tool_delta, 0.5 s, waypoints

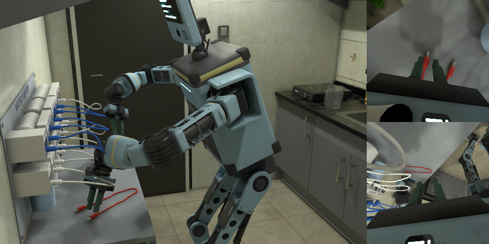R -303 569 1596, 15 74 -66, 66 42 62, 26. L -335 709 1185, -24 90 -36, -83 0 55, 25. Base. Camera 1532, 0 31 95, 100 1 0

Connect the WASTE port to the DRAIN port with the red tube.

R500500500 L486501525499502501500 B500500500
